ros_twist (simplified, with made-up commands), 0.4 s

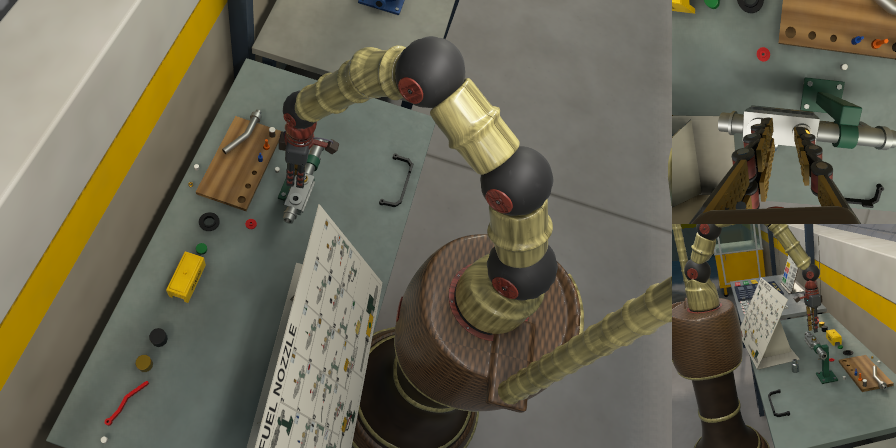R 538 -264 244, 0 -1 -100, 8 -100 1, 25. Base. Camera 374 526 1556, 2 -46 -89, -97 -23 9

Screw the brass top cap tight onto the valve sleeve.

twist: {linear: {x: 0.111, y: 0.229, z: 0.038}, angular: {x: 0.00, y: 0.00, z: 1.20}}
gripper: {position: 0.052}
cmd_vel: {linear: {x: 0.000, y: 0.000}, angular: {z: 0.000}}
